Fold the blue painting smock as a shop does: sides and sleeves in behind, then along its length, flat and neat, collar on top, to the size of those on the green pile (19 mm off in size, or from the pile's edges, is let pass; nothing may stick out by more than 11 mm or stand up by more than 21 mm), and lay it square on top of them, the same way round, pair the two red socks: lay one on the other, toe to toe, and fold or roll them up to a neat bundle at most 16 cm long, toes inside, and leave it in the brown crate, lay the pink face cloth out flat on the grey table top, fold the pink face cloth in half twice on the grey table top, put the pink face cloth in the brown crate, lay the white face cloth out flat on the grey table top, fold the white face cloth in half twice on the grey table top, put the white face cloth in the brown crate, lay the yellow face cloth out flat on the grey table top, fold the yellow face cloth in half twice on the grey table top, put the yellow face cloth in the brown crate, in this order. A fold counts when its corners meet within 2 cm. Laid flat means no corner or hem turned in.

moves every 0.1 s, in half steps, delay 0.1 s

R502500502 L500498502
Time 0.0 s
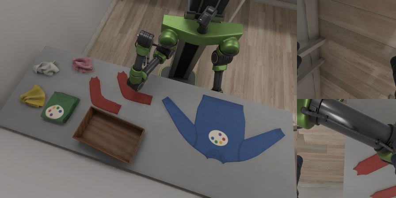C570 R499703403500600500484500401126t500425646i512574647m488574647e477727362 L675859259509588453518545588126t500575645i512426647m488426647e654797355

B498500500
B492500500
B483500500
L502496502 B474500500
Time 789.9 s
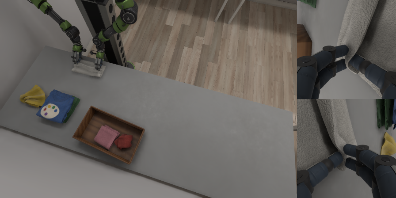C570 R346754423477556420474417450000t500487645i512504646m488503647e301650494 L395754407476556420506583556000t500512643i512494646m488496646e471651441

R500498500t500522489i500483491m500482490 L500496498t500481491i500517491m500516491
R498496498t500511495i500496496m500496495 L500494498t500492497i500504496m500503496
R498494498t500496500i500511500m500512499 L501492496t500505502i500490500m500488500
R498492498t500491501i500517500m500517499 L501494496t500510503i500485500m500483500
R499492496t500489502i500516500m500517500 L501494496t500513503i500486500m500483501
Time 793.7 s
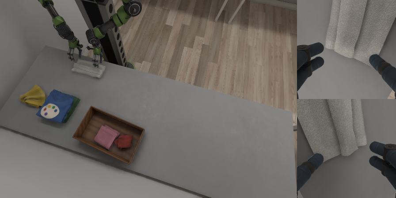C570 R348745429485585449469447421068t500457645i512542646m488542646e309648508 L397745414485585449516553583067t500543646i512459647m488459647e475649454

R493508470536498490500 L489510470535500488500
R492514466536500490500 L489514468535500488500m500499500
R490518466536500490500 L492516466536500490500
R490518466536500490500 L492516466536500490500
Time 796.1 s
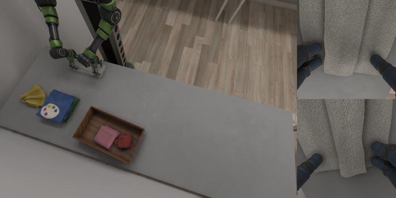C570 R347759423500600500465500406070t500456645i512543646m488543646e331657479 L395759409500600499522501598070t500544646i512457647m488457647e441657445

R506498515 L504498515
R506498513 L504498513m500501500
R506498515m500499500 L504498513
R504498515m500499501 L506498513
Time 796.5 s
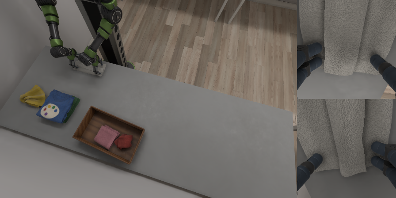C570 R348758425500600500465500406070t500456645i512543646m488543646e331657481 L396758411500600499522501598070t500544646i512457647m488457647e443657447

R504498515i500500501 L504498515
hold
Rm500499500 L501500506
Ri500499500
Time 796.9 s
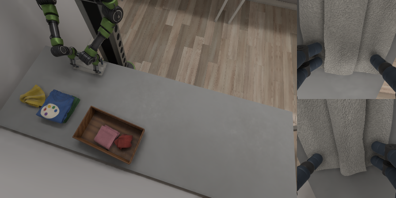C570 R348758427500600500465500406070t500456645i512544647m488543647e331657483 L396758413500600499522500598070t500544646i512457647m488457647e444657448

hold
Ri500499499
hold
R502502502496500501500 L500500502496500501500
R502502502491500503500 L502500502491500503500
R501502504487500504500 L502502502489500504500
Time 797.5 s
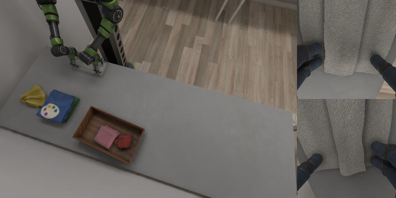C570 R348758427500600499465499406069t500456645i512543646m488542647e331657483 L396758413500600499522501598070t500544646i512457647m488457647e444657448

R501502504487500504500 L501502504487500504500
R501502504487500504500 L501502504487500504500
R502502502489500502500 L501502504487500504500
R502502502491500503500 L502502502
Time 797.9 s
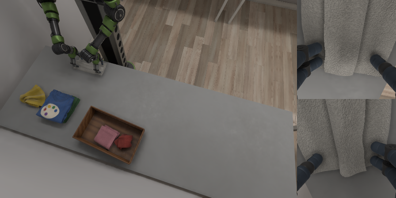C570 R348759427497600492465492407069t500456645i512543646m488542647e329656487 L396759413498600492522509597070t500544646i512457647m488457647e448656451

hold
hold
R500502500m500501500 Lt500501500
hold
Rt500505500i500496500m500496499 Lt500496500i500504500m500504500
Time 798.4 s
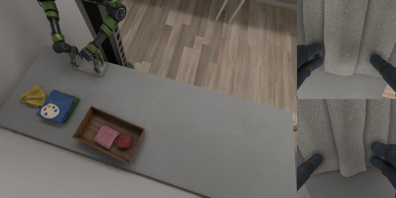C570 R348758428497599489466488407069t500456645i512543646m488543647e329656489 L397758413497599489522512597069t500544645i512457647m488457647e449656452

R501502504t500507501i500494501m500494500 L501502504496500501500t500493500i500506500m500506500
R501502506496500501500t500511499i500492500m500492499 L503502507t500489499i500508499m500508499
R503502509494500501500t500522496i500484498m500484498 L503502509494500501500t500478496i500516498m500516498
R503502509491500503500t500529492i500477495m500478496 L503502509493500503500t500471492i500523495m500522495
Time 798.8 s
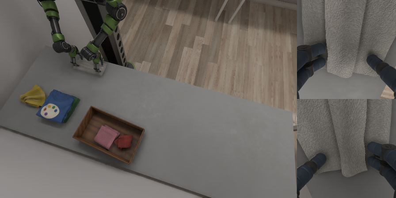C570 R349759428496599487465487407050t500467644i512534646m488534646e328656490 L397759414496599487522513597050t500533644i512466646m488466646e450656452

R503500509t500525492i500478495m500479495 L503500509493500503500t500475493i500521496m500521496
R503498509493500503500t500514497i500486498m500486498 L503500509493500503500t500486497
R503498509494500501500t500502502i500495500m500494500 L503498509494500501500t500498502i500505501m500505501
R502500511494500501500t500497504i500500502m500499502 L505500509494500501500t500504504i500501502
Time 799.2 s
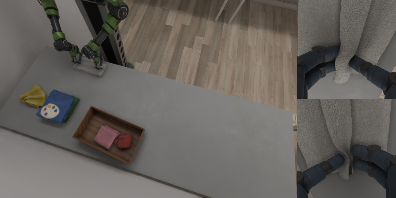C570 R349759430495598483466482408010t500489640i512515643m488516643e327655493 L397759415495598483521518596008t500511639i512485643m488485643e453655454

Rt500496504i500501502m500501502 L503500507t500505504i500499502m500498502
Rt500496503m500502502 Lt500504503i500499502m500498502
Rt500497502i500501501 Lt500503503i500498502
Rt500498501 Lt500503502
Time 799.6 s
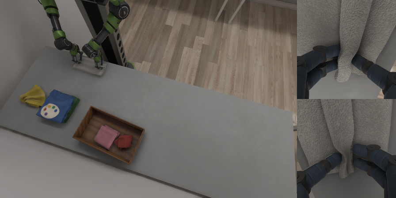C570 R349759430495598482466481408016t500484644i512517645m488518645e326655495 L397759416495598481521519596016t500516644i512483645m488483645e454655454

Rt500498501i500501501m500500501 Lm500499501
Rt500498501m500501501 Lm500500501
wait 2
R500496500 L500496500
R500492500t500498500i500501500m500501500 L500492500502500500500t500502500i500499500m500499500
R500490502502500500500t500496501i500503501m500503500 L502490502t500505500i500497500m500496500
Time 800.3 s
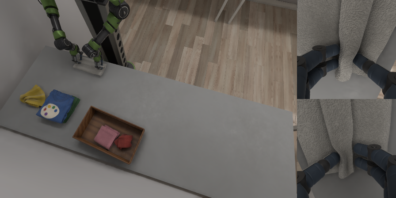C570 R349758430495598482466481408020t500482645i512518646m488519647e326655495 L397758416495598481521519596018t500518645i512482646m488483646e454655454

R500490502t500494501i500505501m500505500 L502490502t500507501i500494501m500494501
R500490502i500505500 L502490502502500498500
R502490500502500498500t500496500 L500490500i500496500m500496500
R500488500t500498500 L500486500i500498500
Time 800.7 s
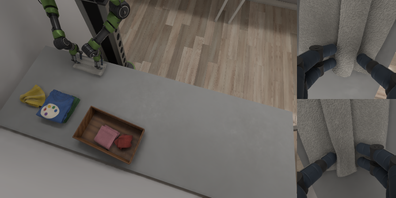C570 R349756430495598483466482408030t500476646i512523647m488523647e326655495 L398757416495598483521518596029t500524645i512477647m488478647e455655455

R500484498504500499500 L498484498502500498500
R498482498 L498482498504500499500
R499480496504500499500 L499482496
R499480496 L499480496504500499500
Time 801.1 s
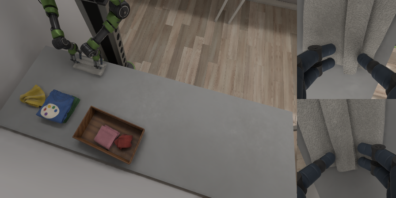C570 R349753430496599485466484407032t500475646i512524646m488524647e327655496 L397753416496599485521516596031t500525646i512476647m488476647e455655455

R499482496504500499500 L499482496
R497486491504500499500 L497486491504500499500
R496490485506500499500 L496490485506500499500
R495494481506500499500 L495492481506500499500
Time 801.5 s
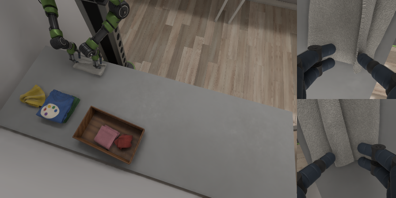C570 R348751429497599488465487407032t500475646i512524646m488524647e328655494 L397751414496599488522513597031t500525646i512476647m488476647e453655455

R494494479506500499500 L494494479507500497500
R494494479507500497500 L494494479507500497500
R493494481507500497500 L493494481507500497500
R496496487 L498496487
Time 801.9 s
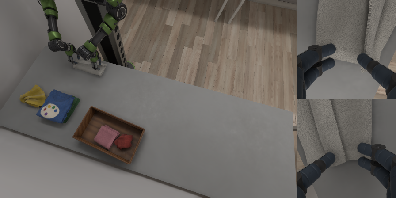C570 R347750425498600491465491407032t500475646i512524646m488524647e329656491 L396750411497600492522509597031t500525646i512476647m488476647e450656453

hold
hold
hold
hold
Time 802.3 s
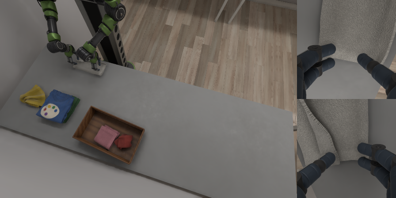C570 R347749424498600493465493406032t500475646i512524646m488524647e330656489 L396749409498600493522507597031t500525646i512476647m488476647e448656452

hold
hold
hold
R497500491502500500500 L499504506502500500500
R493500483504498499500 L500510510504500499500
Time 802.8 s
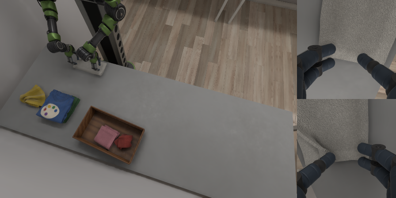C570 R347749424498600493465493406032t500475646i512524646m488524647e330656488 L396749410498600493522507597031t500525646i512476647m488476647e448656452

R490500474506496499500 L502514513506500499500
R490502474506496499500 L502514511506500499500
R491502472506496499500 L502514513504500499500
R490502476504496499500 L502514513504500499500
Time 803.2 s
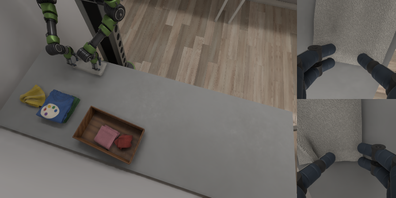C570 R346750420499600496467496406032t500475646i512524646m488524647e331657483 L396752411499600496522504597031t500525646i512476647m488476647e447656451

R493506485504496499500 L502514511504500499500
R497512493 L503514509
R500518500502498500500 L501514506
R500518502 L501516506
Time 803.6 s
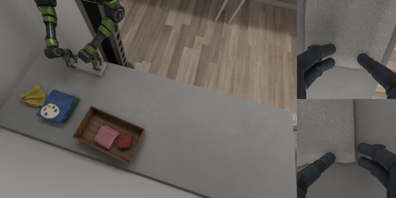C570 R344751417500600499469499405032t500475646i512524646m488524647e332657478 L396754413499600499522502598031t500525646i512476647m488476647e446656450

R500518502500496500500 L501516506500500498500
R500518502 L503514507502500498500
R500518502502496500500 L503514507
R500518502 L501514504
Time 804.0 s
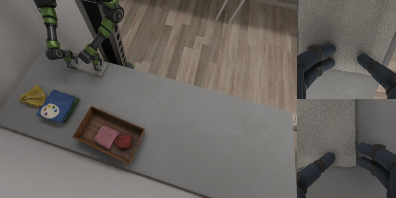C570 R344754417500600499471499404032t500475646i512524646m488524647e332657476 L396757414500600499522501598031t500525646i512476647m488476647e445657449

R500512502 L501510504
hold
Lt500501500
hold
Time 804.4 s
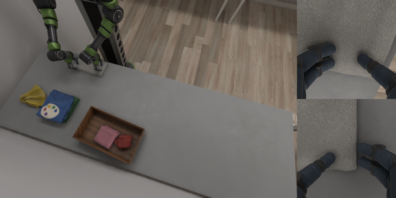C570 R344757417500600500472500404032t500475646i512524646m488524647e332657474 L396759414500600500522500598031t500524645i512476647m488476646e445657448

hold
R500500510500498500500
R503500517
R504500523 Lt500502500
R506498525500498500500
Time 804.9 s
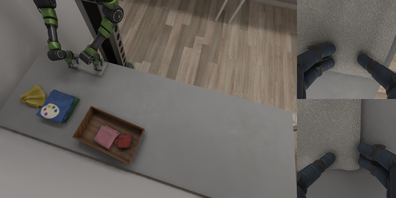C570 R344757418500600500472500404032t500475646i512524646m488524647e332657475 L396759414500600500522500598031t500524645i512476647m488476646e445657448

R505498527
R505498527500498500500 Lt500502501
R506500523
R506500525500498500500
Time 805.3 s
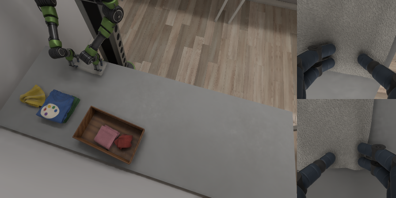C570 R345757423500600500473500404032t500475646i512524646m488524647e331657479 L396759414500600500522500598032t500525645i512476647m488476646e445657448

R506500525500496500500 Lm500501501
R506498525
R504500523
R504500521
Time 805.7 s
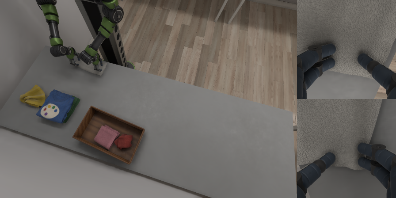C570 R346757427500600500475500403032t500475646i512524646m488524647e331657483 L396759414500600500522500598031t500525645i512476647m488476647e445657448

R505502519500498498500
R505500519 Li500499500
R504502521500498500500
R503500521 Lm500499500
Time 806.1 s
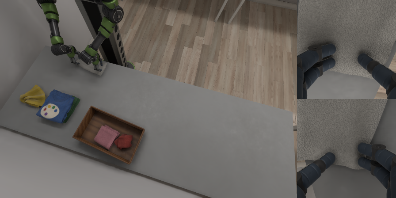C570 R347757430500600500476500403032t500475646i512524646m488524647e330657485 L396759414500600500522500598031t500525646i512476646m488477647e445657448

R503500521500498500500
R503500519
R505502519500498500500 Lm500500499
R505502519500498500500
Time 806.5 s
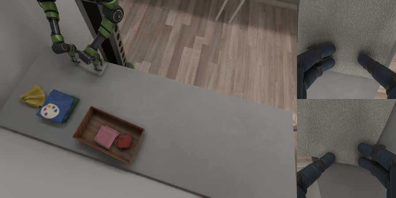C570 R347757434500600500477500403032t500475646i512524646m488524647e329656488 L396759414500600500522500598032t500525646i512476646m488476647e445657448

R505500519
R505500519498498500500
R505500519
R505500519 Lm500499501
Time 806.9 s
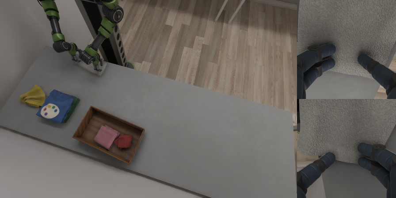C570 R348758437500600500478500402032t500475646i512524646m488524647e328656491 L396759414500600500522500598032t500525646i512476646m488476646e445657448

R505500517
R506500515 Li500499501
hold
R501500506
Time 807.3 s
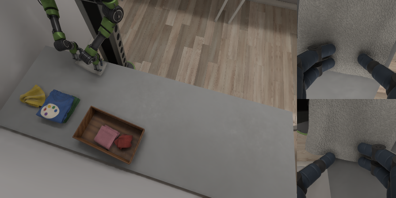C570 R349758440500600500478500402032t500475646i512524646m488524647e327655493 L396759414500600500522500598032t500525646i512476647m488476647e445657448

hold
Lt500502500
hold
Li500498500
R502500498500502500500
R503500496 Lt500502501
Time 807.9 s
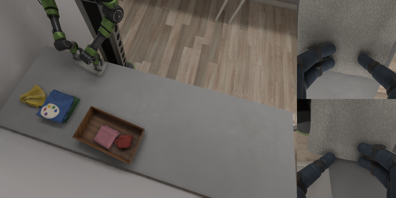C570 R349758440500600500478500402032t500475646i512524646m488524647e327655493 L396759414500600500522500598032t500525645i512476647m488476647e445657448

R505500493500504500500
R505502493500506500500
R503504494500506500500
R502504498500506500500
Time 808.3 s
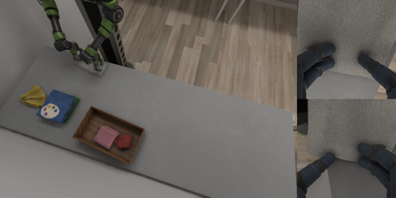C570 R349758439500600500475500403032t500475646i512524646m488524647e327655492 L396759414500600500522500598032t500525646i512476646m488476647e445657448

R502504498500506500500
R502506500500506500500
hold
hold
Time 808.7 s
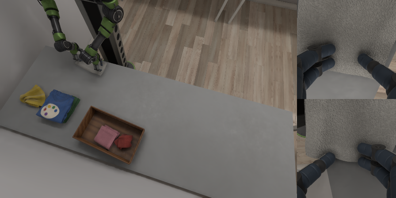C570 R350759439500600500472500404032t500475646i512524646m488524646e328655492 L396759414500600500522500598032t500525646i512476646m488476647e445657448

R500502500i500500501
Li500499501
hold
R500502500
R497502493500498500500 L500502498500498500500
R494502487500496500500m500501501 L499502496500494500500
R493502481500494500500i500502501 L499502494
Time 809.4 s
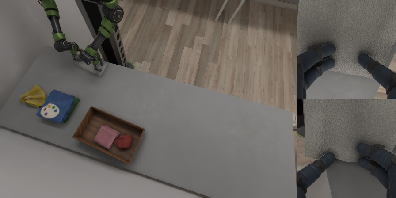C570 R349759438500600500473500404031t500475646i512523647m488523646e328656491 L396759414500600500521500598032t500525646i512477647m488476647e445657448

R494502479500494500500 L499502494500494500500i500498500
R494502477500494500500 L499502494500494500500
R492502476500494500500i500503500m500502500 L497502491500492500500t500501500i500497500
R492502478500492500500 L497502491500492500500
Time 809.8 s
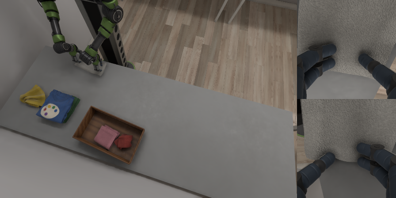C570 R348759434500600500476500403031t500475646i512523647m488523647e329656489 L396759413500600500517500598032t500526646i512477646m488477647e444657448

R492502478 L497502491500494500500
R494502479500492500500 L499502494500494500500t500500499i500497501
R494502479m500502501 L499502494500494500500t500499500i500497501
R494502479500494502500 L499502494500494500500i500497501
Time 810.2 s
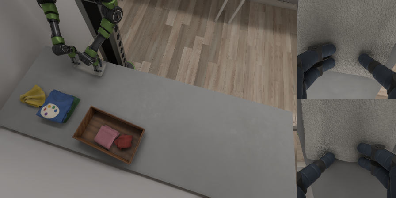C570 R347759431501600500480500402032t500475646i512524646m488524646e330657485 L396759412500600500513500599032t500526645i512476646m488477647e443657447

R492502478500494502500m500502501 L497502493500494500500
R492502478500492500500 L497502493500494500500
R492502478500492500500 L497502491500494500500
R494502479502494500500i500502501 L499502492500492500500
